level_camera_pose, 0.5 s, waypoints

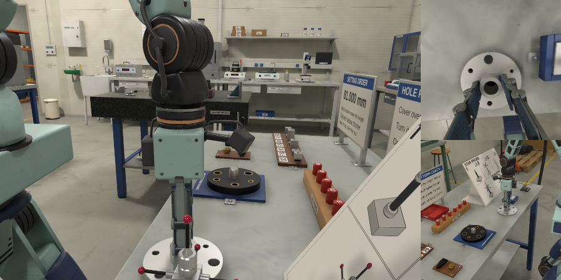R -35 264 376, 1 100 0, 2 0 -100, 39. Base. Camera 301, 0 26 96, 100 -2 0
R491566344501600500502500400039 B500500500

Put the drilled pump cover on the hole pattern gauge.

R493553348501600500507500400000
